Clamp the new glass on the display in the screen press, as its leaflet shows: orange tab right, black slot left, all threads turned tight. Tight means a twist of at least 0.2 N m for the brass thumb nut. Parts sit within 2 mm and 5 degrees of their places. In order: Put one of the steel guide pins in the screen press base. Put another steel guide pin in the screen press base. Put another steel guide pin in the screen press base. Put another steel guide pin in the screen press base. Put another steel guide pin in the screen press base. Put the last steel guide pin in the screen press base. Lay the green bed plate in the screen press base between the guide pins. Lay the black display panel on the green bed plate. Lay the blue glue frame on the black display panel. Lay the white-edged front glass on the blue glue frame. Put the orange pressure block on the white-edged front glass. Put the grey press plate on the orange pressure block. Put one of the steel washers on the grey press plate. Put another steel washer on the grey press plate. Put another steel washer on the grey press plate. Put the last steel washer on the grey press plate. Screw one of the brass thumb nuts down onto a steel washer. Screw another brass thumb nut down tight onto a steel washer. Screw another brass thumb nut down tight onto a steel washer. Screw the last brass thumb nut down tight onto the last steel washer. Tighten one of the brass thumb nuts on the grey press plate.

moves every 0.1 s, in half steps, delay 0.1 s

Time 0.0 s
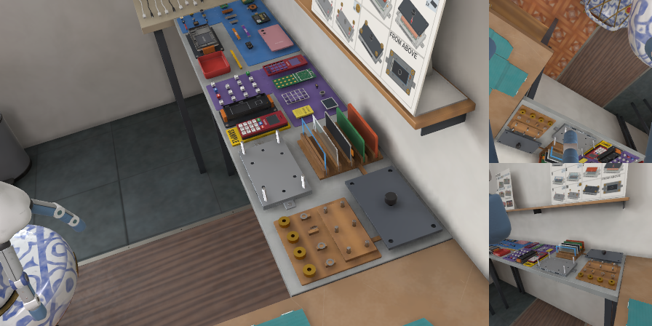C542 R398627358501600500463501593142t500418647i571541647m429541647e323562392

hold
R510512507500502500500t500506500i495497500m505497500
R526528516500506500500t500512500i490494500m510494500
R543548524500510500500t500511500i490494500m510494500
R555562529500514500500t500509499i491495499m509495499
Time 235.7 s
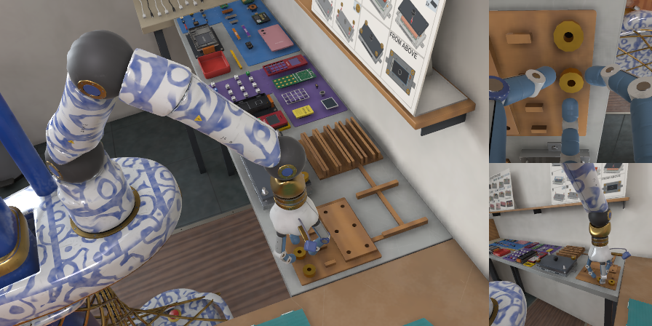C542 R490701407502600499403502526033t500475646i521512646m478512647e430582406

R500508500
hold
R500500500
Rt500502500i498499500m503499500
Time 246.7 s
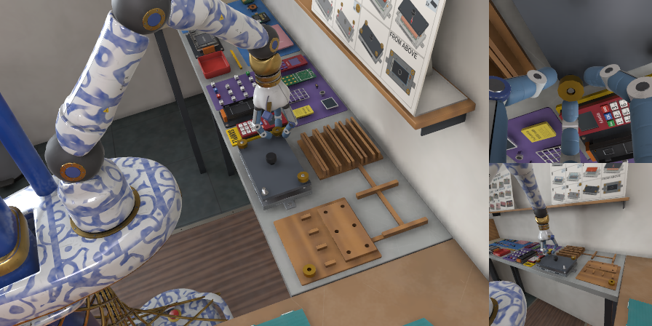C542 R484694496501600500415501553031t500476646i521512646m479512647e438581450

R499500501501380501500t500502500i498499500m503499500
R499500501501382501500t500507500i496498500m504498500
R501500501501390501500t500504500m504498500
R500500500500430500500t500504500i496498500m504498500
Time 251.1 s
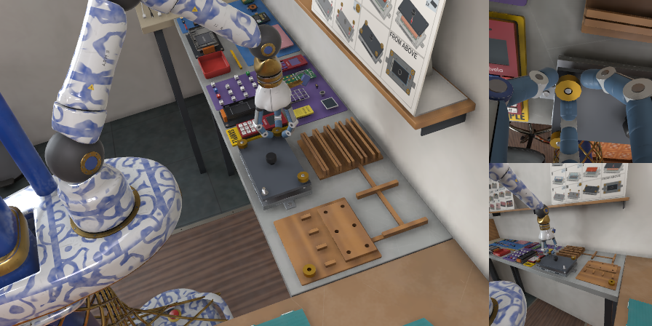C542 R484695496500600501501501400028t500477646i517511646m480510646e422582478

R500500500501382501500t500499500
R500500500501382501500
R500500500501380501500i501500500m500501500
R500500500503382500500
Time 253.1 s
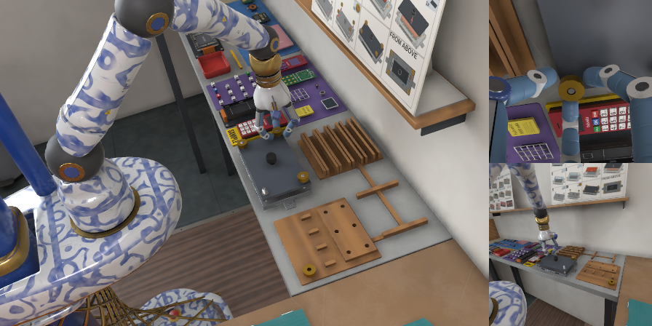C542 R484694496502600500406502533031t500476646i520511646m479512646e439582448

R500500500500382500500t500505500i497498500m504498500
R500500500500388500500e515512475
R500498500501430501500t500505500i497498500m504498500
Rt500505500i497498500m504498500
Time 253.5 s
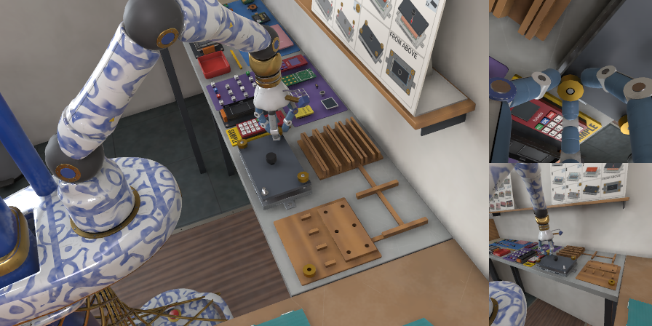C542 R484694496501600501411501454024t500481647i518510646m482510646e443585442

Rt500499500i501501500m504498500
Rt500503498i497499498m504498498
R500500500500508500500t500508496i491495496m509495495
R500500500499548499500t500510496i489494495m510494494
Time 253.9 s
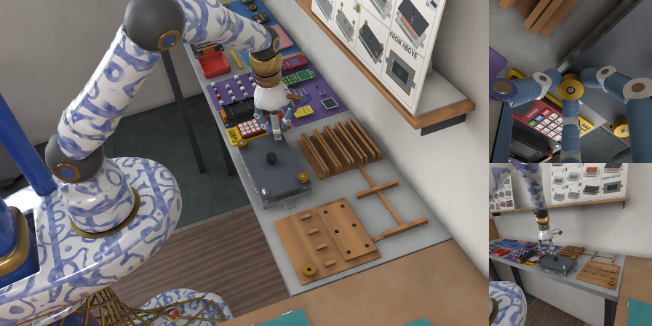C542 R484694496501600501413501451022t500481646i517510646m484509647e443585441

R500500500499592499500
R499500499500616500500m510493494
R499498499500620500500t500509496i488495495m511492494
R499498499499620499500t500511495i486494494m513491493
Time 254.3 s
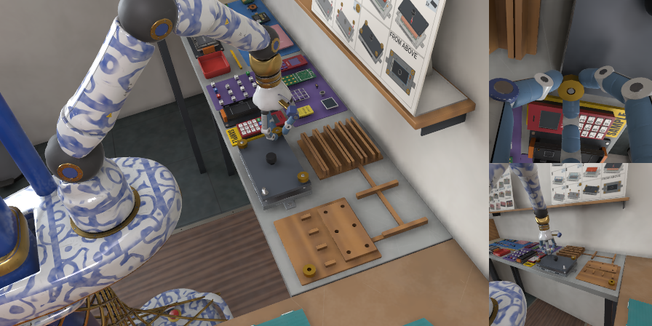C542 R484695496501600501401501515020t500483646i516508646m485510646e441583446

R500498500499618499500i486494493m514491492
R500500500500618500500
R501500499500620500500
R501498499500620500500
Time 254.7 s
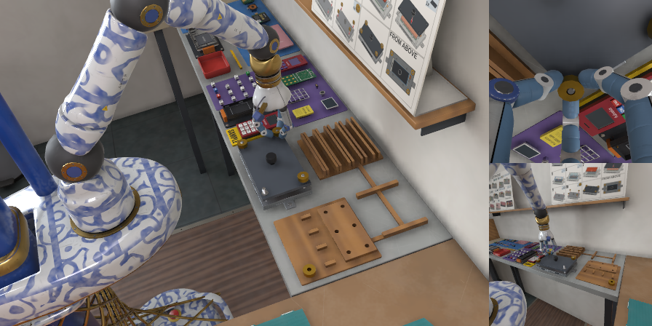C542 R484695496501600500448501585019t500483646i516508646m484509646e437581452

R501498499500620500500
R501500499500618500500
R500498500500620500500
R501498499500618500500
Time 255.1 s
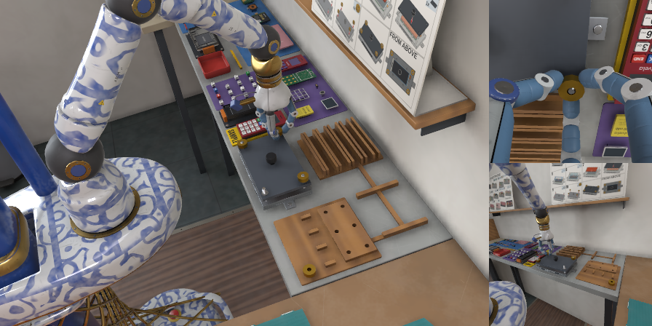C542 R484695496500600500542500591019t500483646i516508646m485510646e433580460

R501498499500620500500
R503498500497620500500
R503498500499618501500
R501498499500618500500i485495493m512490493
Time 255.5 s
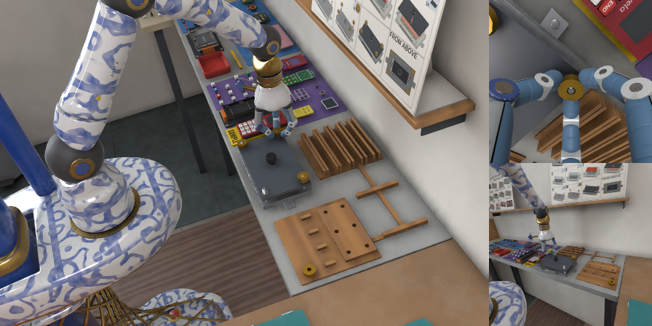C542 R484695496499600500594501535019t500483646i516508646m485509646e430580464

R503498497499620499500
R503498497499620499500
R503498497499620499500
R501498496500618500500
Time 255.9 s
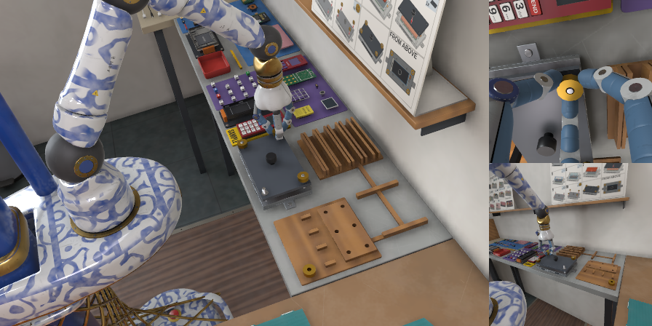C542 R484695496499600501587501451019t500482646i516508646m484508646e427580469

R500498497500620500500
R500498497497620500500
R500498497497620500500
R500498497499620499500
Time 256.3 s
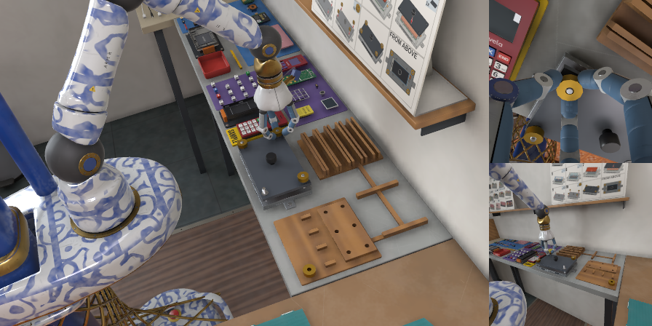C542 R484695496499600502517502402019t500482646i515508645m484508646e424581475

R501498496499618499500
R500498497499618499500i488495494m515492492
R501496499499610499500t500509496i491496496m512494494
R501496499500568500500t500503499i497498499m504498498
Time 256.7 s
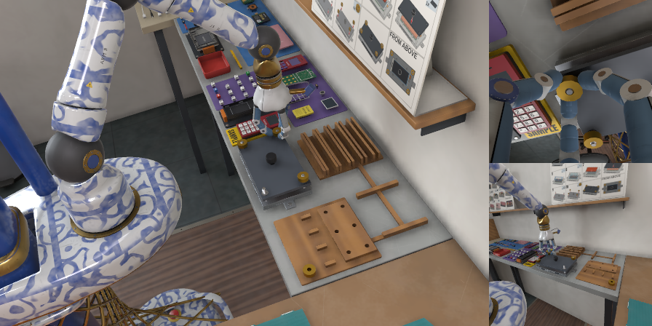C542 R484695496501600501436502423019t500482646i514509645m483508646e420583482

R501498499500514500500t500499500i501500500m500499500
R501498499500452500500t500498500m499500500
R500498500500406500500t500498500i502501500
R500500500500384500500t500498500i503501500m499501499
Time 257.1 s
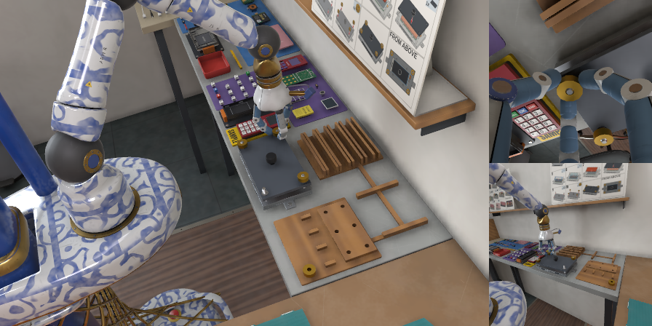C542 R484695496501600501439502420023t500480647i515509646m480508647e419584483

R499500499500380500500t500497500i503502500m499502499
R500500500501380501500i502501500m499502499
R500500500501382501500t500498500i502501500m499502500
R500500500501382501500
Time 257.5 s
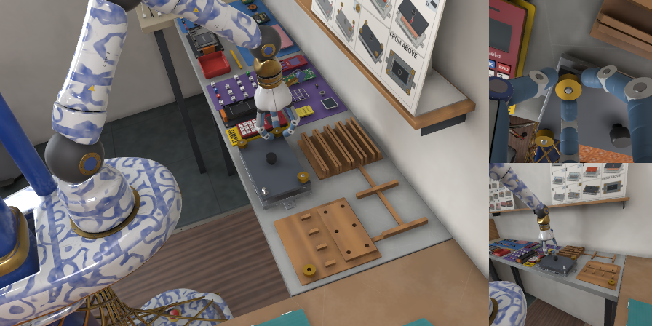C542 R484695496500600502522502403028t500477647i518511646m479510646e423582476

R499500499500382500500t500499500i502501501
R499500499500380500500
R499500501501382501500
R500500500501382501500m500501500
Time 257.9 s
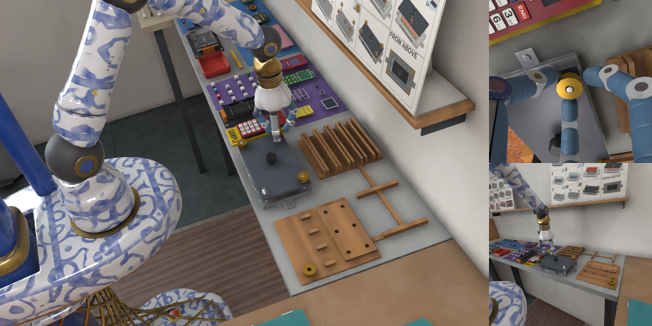C542 R484695496499600501589501455031t500476647i520511647m479511646e427580470

R500500500500382500500
R500500500500384500500
R500498500500382500500
R500498500501382501500
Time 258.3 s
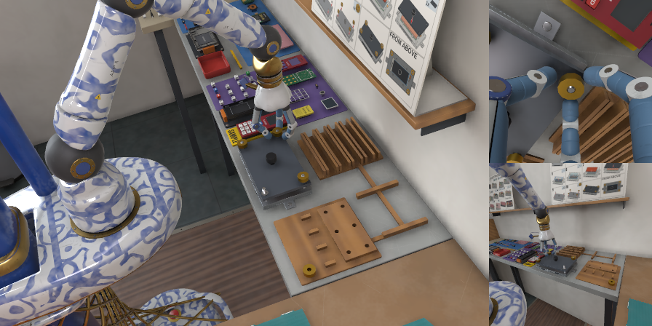C542 R484695496500600500592500539031t500476647i520512647m479512646e430580465

R500500500501382501500
R500500500500382500500
R500500500500382500500
R500500500500382500500
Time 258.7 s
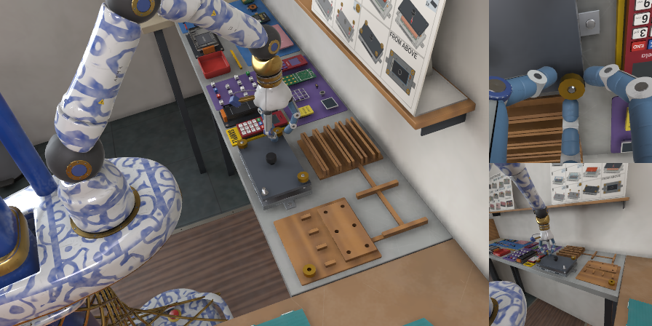C542 R484695496500600500529500596031t500476647i520512647m479512646e433580459

R500500500500382500500
R497500500500382500500
R499500499500382500500
R500500500500382500500
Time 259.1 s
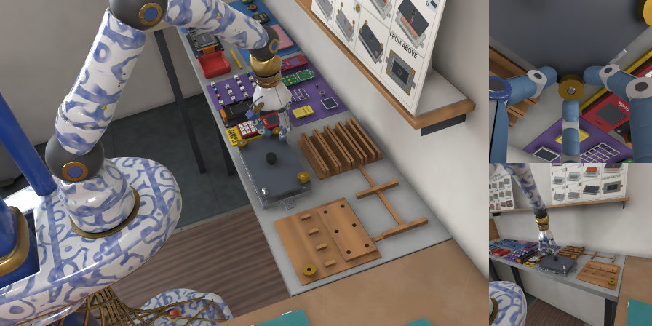C542 R484695496501600500445501584031t500476647i520512647m479512646e436581453

R500500500500380500500
R500500500500382500500
R499500501500382500500t500503500i497499500m502499500
R499500501500382500500t500505500i495497500m504498500
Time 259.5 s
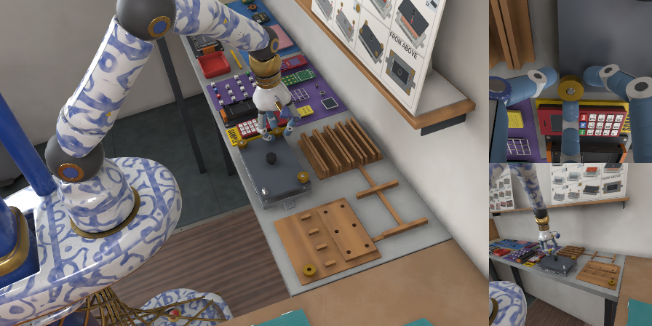C542 R484695496502600500401502512031t500476647i520512647m479512646e440583447

R500500500500388503500t500505500
R501498501501430501500t500505500i495497500m504498500
R500500500500474500500t500505500i499499500m504498501
R500500500t500501500i498498499m501499500
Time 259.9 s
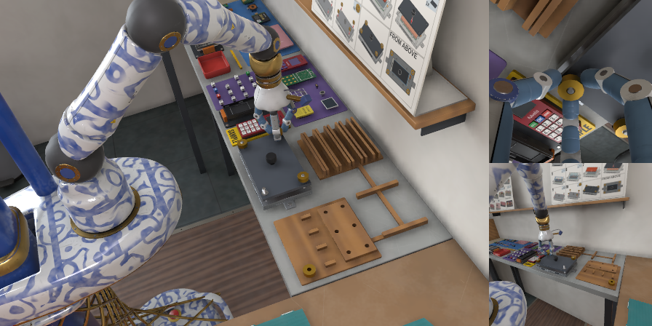C542 R484695496501600501413502450022t500482647i516511648m483510647e444586441

R500500500500500500500t500505497i492494496m506496497
Rt500510495i487491493m511494494
R500500500500508500500t500509495i488491493
R500500500500550500500i490492494
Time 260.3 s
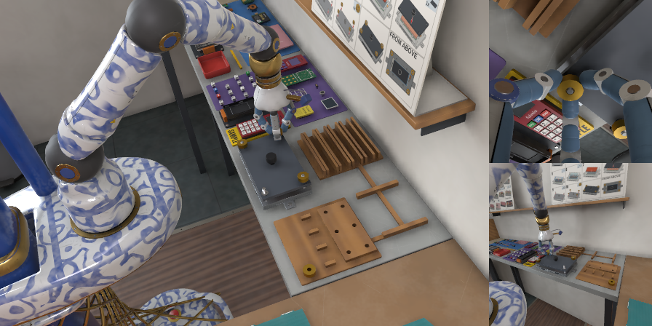C542 R484695496501600501413502450020t500482647i515510647m484509646e444586441

R500498500500594500500t500508496m509494495
R500498500500614500500t500509496i489492494m510493494
R500498500499618499500t500510496i487492493m511492494
R501498499499620499500t500511495i485491492m512491493
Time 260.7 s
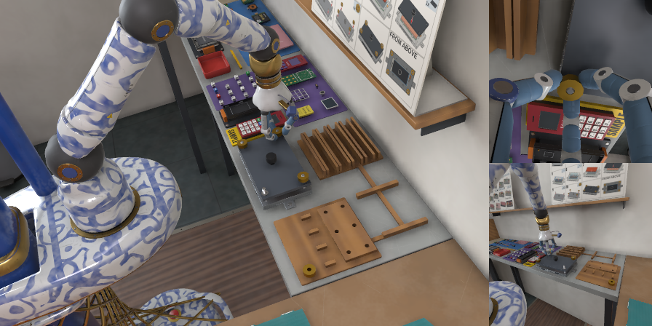C542 R484695496501600501401501515020t500482646i515509647m485510646e441584445

R501498499500620500500t500512495
R501498499500620500500
R501498499499620499500m512490493
R501498499499620499500
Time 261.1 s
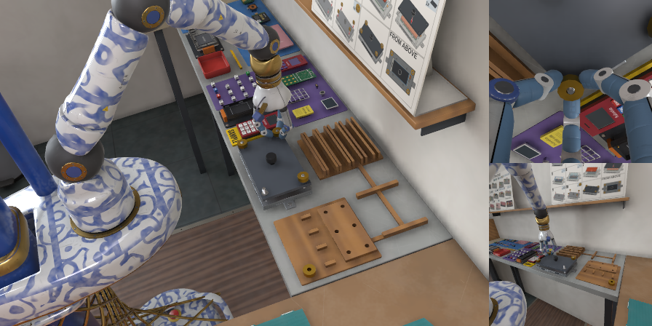C542 R484695496501600500448501585019t500483646i515510647m485510646e437581452

R501498499500620500500
R501498499500618500500
R500500497500618500500
R500498497500618500500
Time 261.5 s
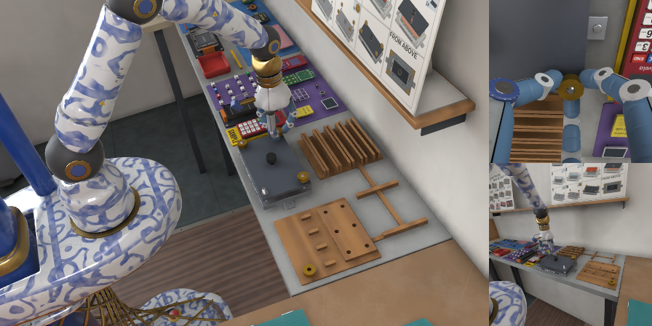C542 R484695496500600500533500595019t500483646i515509647m485510646e434580458

R501498499500618500500
R501498499500620500500
R500498497500620500500
R500498497499618501500
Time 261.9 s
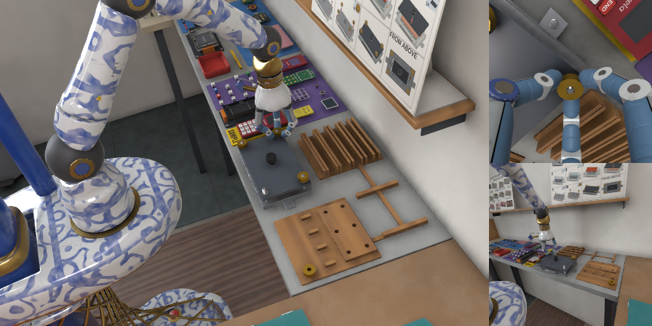C542 R484695496499600501594500535019t500482647i516509647m486510646e431580463

R501498499499618501500
R501498499497620500500i484492491m510489493
R501498499499620499500
R500498497499618499500
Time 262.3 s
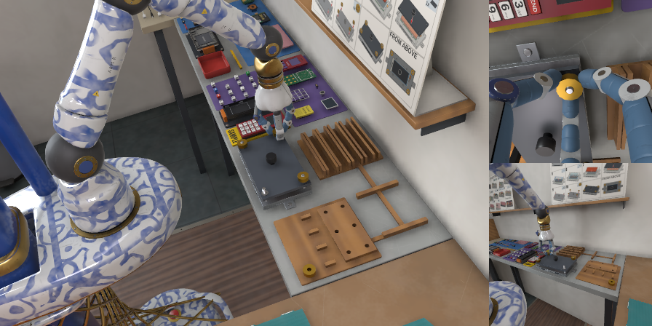C542 R484695496499600501587502451019t500482647i515509646m485508646e428581469

R500498497499618499500t500513494i486492493m512491493
R500498500499620499500
R500496500499618499500
R501496499500618500500
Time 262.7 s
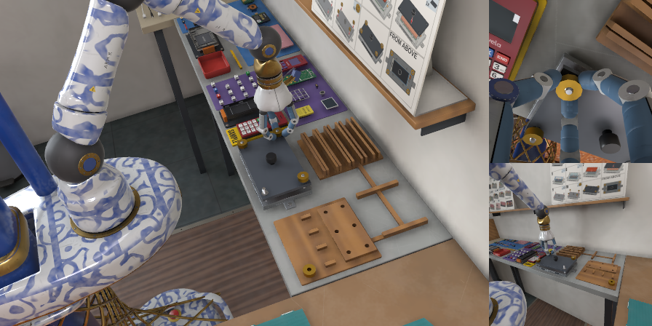C542 R484695496500600502518502402019t500482647i514509646m484508646e424581475

R501496499500620500500i488491492m513491492
R501496499499620499500
R501496499499610499500t500510495i491493494m510493494
R501496499499568499500t500503499i497497499m504497499
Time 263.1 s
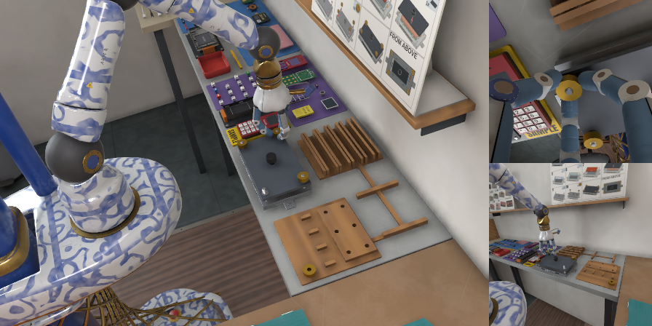C542 R484695496501600501436502423019t500482647i514510646m483509646e420583482

R503496500500516500500t500499500i501500500m499500500
R503496500500452500500t500498500i501500500
R501498499500404500500t500498500i501500499m499500499
R500500500500384500500t500497500i502501500m499501499
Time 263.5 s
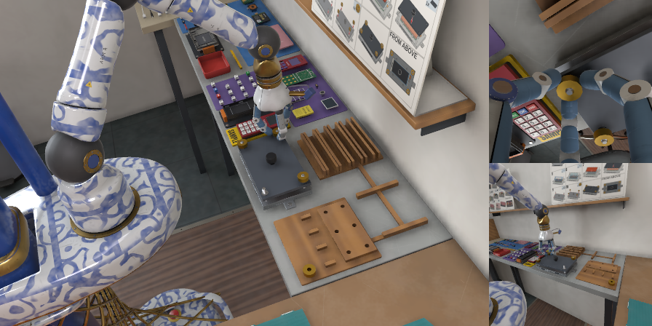C542 R484695496501600501439502420023t500480647i515510647m481509647e420584483

R499500499499382501500t500495500i505503500m498503499
R500500500501380501500i505502500m498503499
R499500501501380501500t500498500m499502500
R500500500501382501500
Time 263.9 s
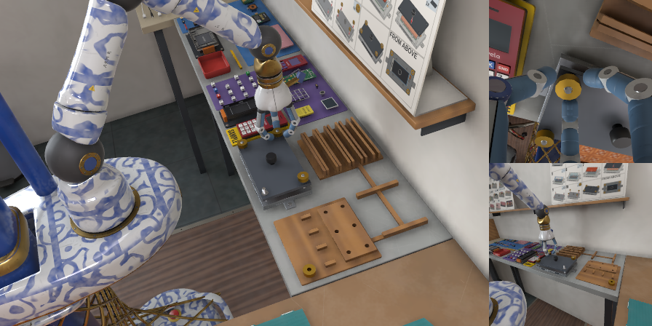C542 R484695496500600501522502403032t500475647i519512646m479512646e423582476

R500500500501382501500
R500500500501380501500
R499500499500380500500
R497500500500382500500
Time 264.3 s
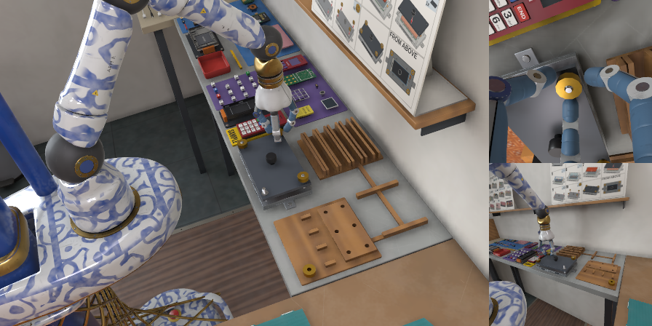C542 R484695496499600501589501455032t500475647i520512646m479512646e427581470

R499500501501384501500
R500500500501382501500
R501500499500380500500
R500500500500382500500
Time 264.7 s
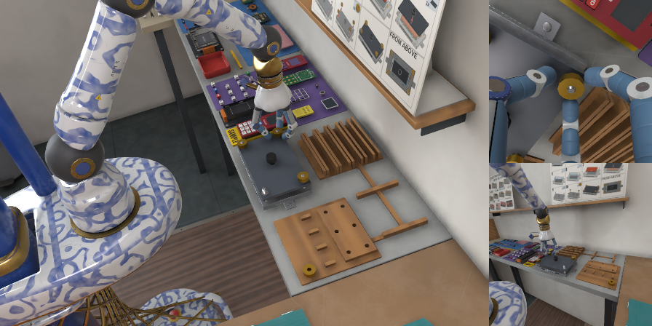C542 R484695496499600500592501540032t500475647i520512646m479512646e430580465

R499500501501384501500
R500500500501382501500
R500500500500380500500
R500500500500382500500
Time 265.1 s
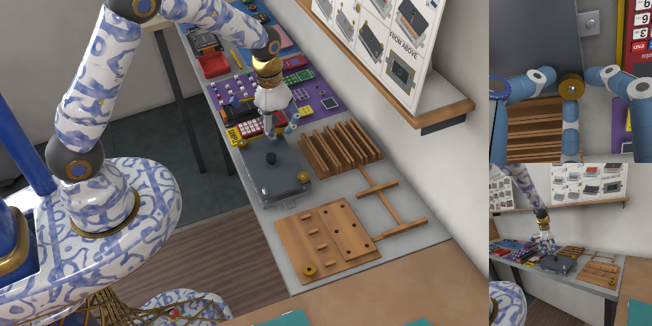C542 R484695496500600500529500596032t500475647i520512646m479512646e433580459

R500500500500382500500
R499500499500382500500
R499498499500382500500
R500498500500382500500
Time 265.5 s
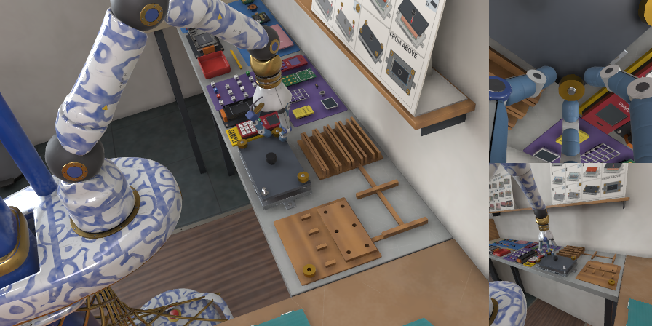C542 R484695496501600500446501584032t500475647i520512646m479512646e437581453

R500500500500380500500
R499500501500382500500
R499500501501382501500t500504499i498498500m502499500
R500500500501380501500t500506499i496497500m507496500
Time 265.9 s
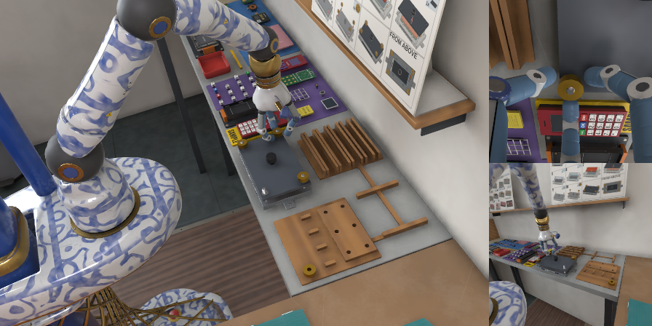C542 R484695496502600500401502512032t500476647i520512646m479512646e440583447

R501500501500388500500t500505500m508495500e518514475
R501500501500430500500t500504500i496498500m504498500
R500500500500474500500t500504500i496498500m500501500
Rt500502499i496498498m504498498
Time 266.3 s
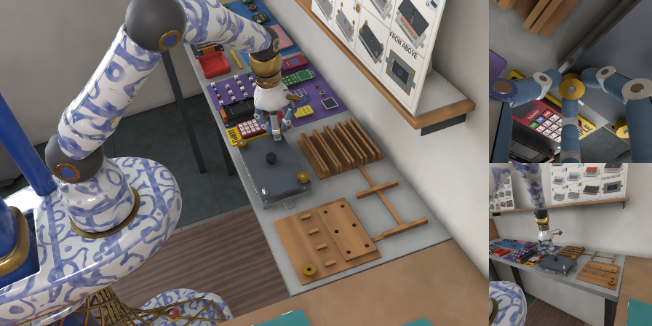C542 R484695496501600501413502450022t500482647i517511647m483509647e444586441

Rt500505497i492494495m511494495
R500500500500506500500t500509495i488492493m516492492
R500500500500538500500t500512494i485490491m519491490
R501498499500572500500i484490491
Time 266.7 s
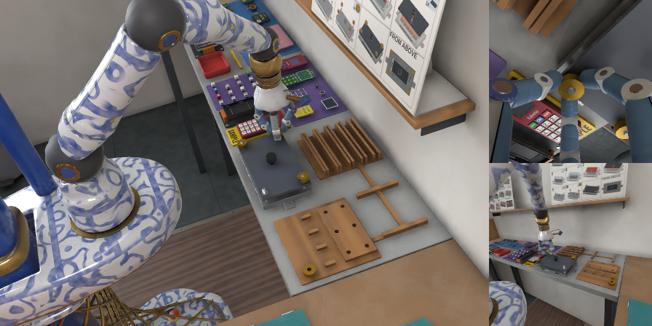C542 R484695496501600501411502454020t500483646i516509646m484508646e444586441

R500498497500590500500t500512494i483490490m519490489
R500498497500594500500t500514493i480490489m520489488
R500498497499594499500t500516492i477489487m522487486
R500498497499592499500t500517491i476489486m523487485
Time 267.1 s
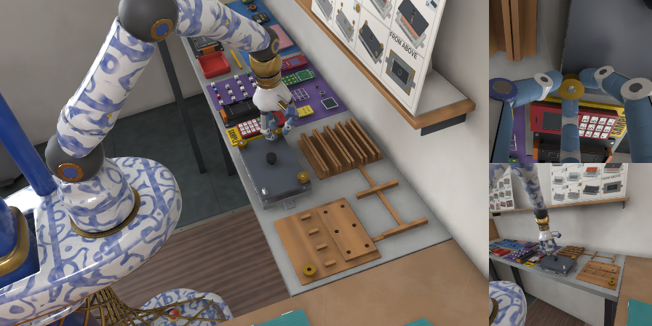C542 R484695496501600501401501517019t500483645i516509646m485508646e441583446

R500498497500592500500i477488486
R500498497500590500500
R500498497500578500500
R499498499500562500500
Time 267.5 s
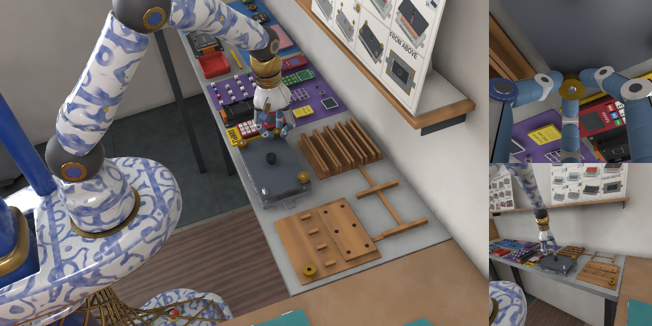C542 R484695496502600500432501573018t500483645i516508646m486508646e438582451

R499498499500554500500
R497498497499554501500i475490485m522486485
R497498497499552501500
R497498497500552500500
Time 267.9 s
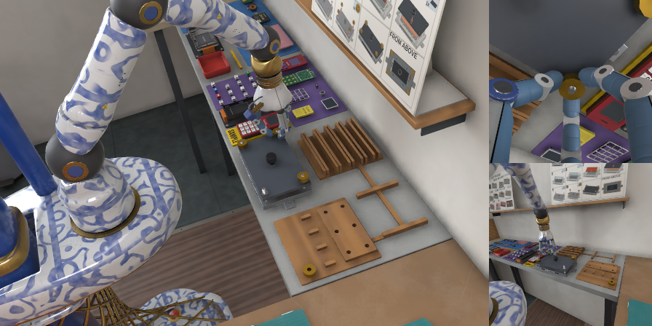C542 R484695496501600500466500594018t500483645i517508646m486509646e436581454

R497498497500554500500m521484485
R499498499500554500500
R499498499500552500500
R497498500500552500500i474492485m519483485
